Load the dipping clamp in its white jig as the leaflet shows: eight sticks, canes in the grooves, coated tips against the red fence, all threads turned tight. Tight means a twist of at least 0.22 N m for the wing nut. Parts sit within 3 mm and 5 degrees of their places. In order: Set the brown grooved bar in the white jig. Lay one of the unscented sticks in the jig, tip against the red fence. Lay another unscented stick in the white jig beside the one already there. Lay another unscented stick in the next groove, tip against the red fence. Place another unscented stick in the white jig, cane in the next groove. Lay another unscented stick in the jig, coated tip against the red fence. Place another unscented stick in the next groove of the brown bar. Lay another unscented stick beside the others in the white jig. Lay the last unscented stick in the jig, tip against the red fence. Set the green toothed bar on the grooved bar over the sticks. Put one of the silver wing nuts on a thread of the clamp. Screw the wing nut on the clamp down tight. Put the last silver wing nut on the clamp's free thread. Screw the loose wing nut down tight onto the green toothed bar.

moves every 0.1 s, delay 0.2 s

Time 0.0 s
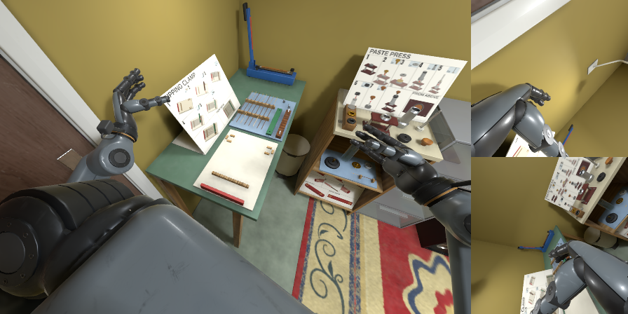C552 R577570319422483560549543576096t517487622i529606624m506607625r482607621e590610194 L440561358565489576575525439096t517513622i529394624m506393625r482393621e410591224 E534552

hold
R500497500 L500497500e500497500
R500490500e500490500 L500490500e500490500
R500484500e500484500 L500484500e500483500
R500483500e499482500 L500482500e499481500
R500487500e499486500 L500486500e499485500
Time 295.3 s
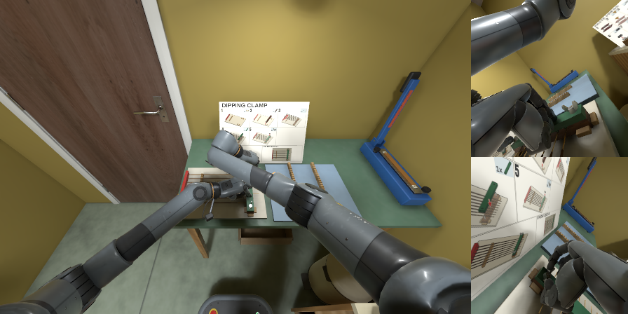C546 R513649373500600499598501519007t518530608i525563609m506544574r487540567e545591293 L513649338558579519425561473000t523456581i524450625m506456575r487460567e412614252 E500546

R502493501499451501500 Li500501499
R502494502498448501500 Li500501499
R502498502496448502500
R502501502495447503500e533485500
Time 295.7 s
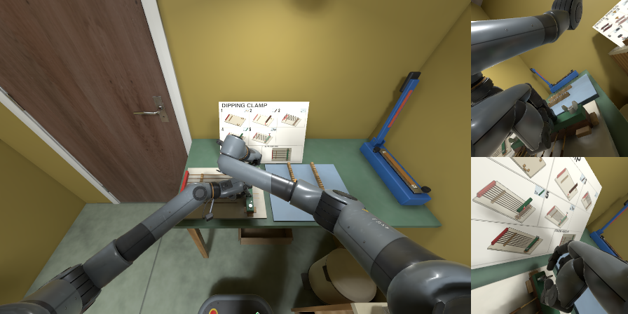C546 R514646373500600498570502572006t518530607i525563609m506544574r487540567e565595291 L512649338558579519425561473000t523456581i524450625m506456575r487460567e412614252 E500546

R500501502496448503500 Li500502499
R500500502496448501500
R499501501496447500500
R499500501496448499500
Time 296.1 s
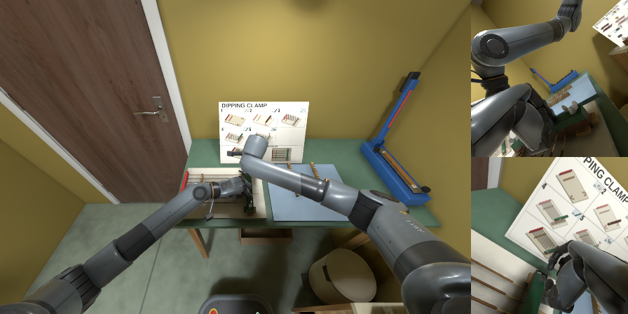C546 R514645374501600492499508600007t517530608i525563609m506544574r487540567e582590288 L512649338558579519425561473000t523456581i524450625m506456575r487460567e412614252 E500546

R499500501496450498500 Li500501499
R499499501496450498500 Li500501499
R497499500497450498500 Li500501499
R497498499498449497500 Li500501499
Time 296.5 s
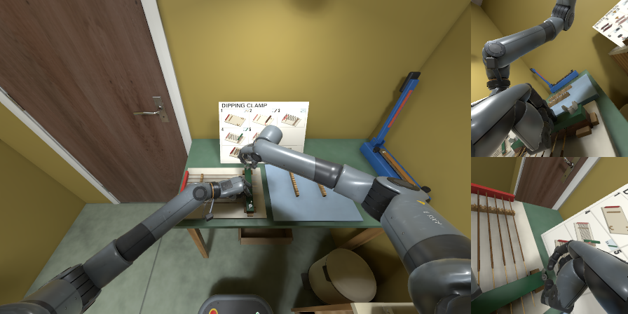C546 R514645374512599490430515570007t517530608i525563609m506544574r487540567e586581292 L512649338558579519425561473000t523456581i524450625m506456575r487460567e412614252 E500546

R497498497499448495500 Li500501499
R493497494500447495500 Li500501499
R491497491501446496500 Li500501499
R491496489501454497500 Li500501499
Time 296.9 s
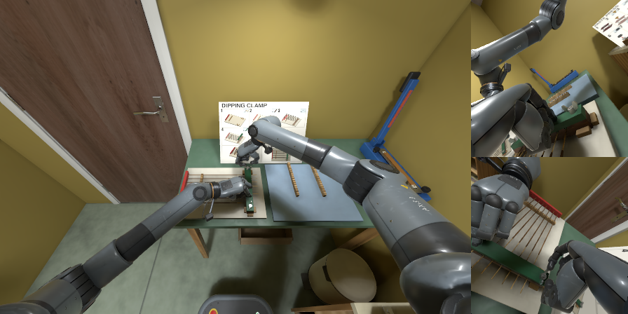C546 R514645375521598501402521502007t517530608i525563609m506544574r487540567e574576299 L512649338558579519425561473000t523456581i524450625m506456575r487460567e412614252 E500546

R491495489500475498500 Li500501499
Li500501499
R493496490501497501500 Li500501499
Li500501499
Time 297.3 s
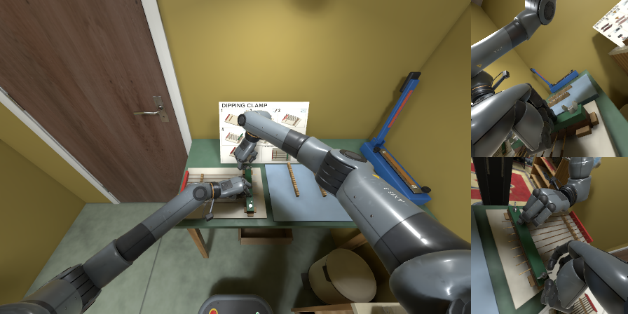C546 R513645375522597514419526448007t517530608i525563609m506544574r487540567e559572303 L513649338558579519425561473000t523456581i524450625m506456575r487460567e412614252 E500546

Li500501499
Li500501499
Li500501499
R494496491
R495496492
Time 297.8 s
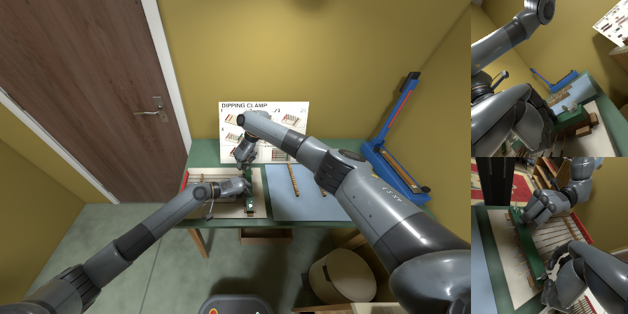C546 R513645375522597514419526448007t517530608i525563609m506544574r487540567e559572303 L512649338558579519425561473000t523456581i524450625m506456575r487460567e412614252 E500546

hold
hold
hold
R494501491500500501500 Li500502499
R495506491500502501500
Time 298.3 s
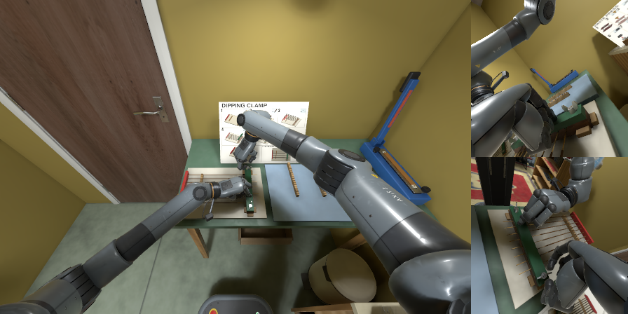C546 R513645375522597514419526448007t517530608i525563609m506544574r487540567e559572303 L512649338558579519425561473000t523456581i524450625m506456575r487460567e412614252 E500546

R495508490501501501500
R497507490501502501500
R496504492501510502500
R496499494501520503500
